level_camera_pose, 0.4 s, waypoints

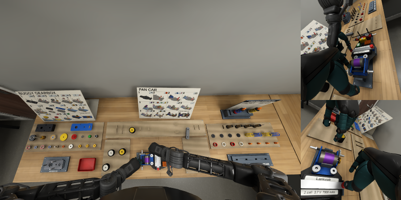R 29 809 -52, 0 100 0, -92 0 38, 16, tips 14 24 124, 15 67 125, 7 43 74, -10 41 66. L -92 777 -136, 0 100 0, -82 0 -58, 37, tips 15 -11 124, 15 -83 125, 6 -44 74, -10 -40 66. Base. Head 0 69. Camera 888, 0 93 36, 100 0 0
R507702237500600500408500538016t500500500i500500500m500500500r500500500 L477694216500600500418500442037t500500500i500500500m500500500r500500500 B500500500 E500500

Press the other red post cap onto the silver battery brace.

R508707237500600500408500538002t501504500m499500499r500500499 E499500
